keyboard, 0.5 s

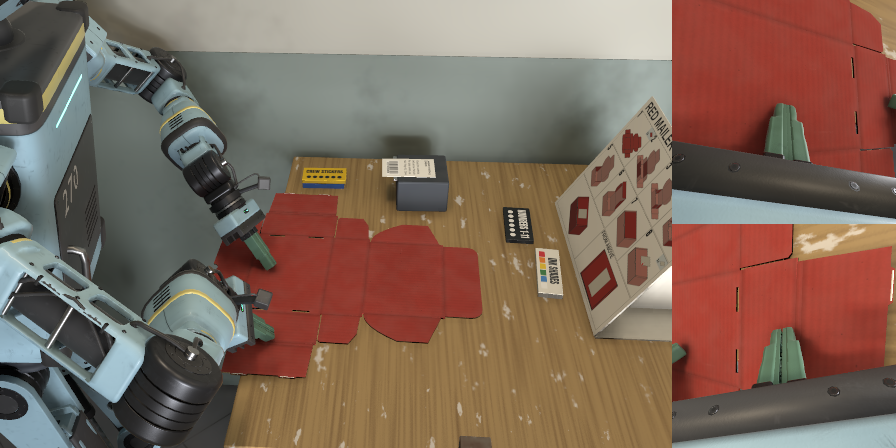R -132 898 950, 47 80 38, 14 35 -92, 0. L -143 898 1148, 55 74 -39, -28 -27 -92, 0. Base. Camera 917, -1 58 82, 100 1 0

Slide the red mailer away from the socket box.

R> z5 L> a1
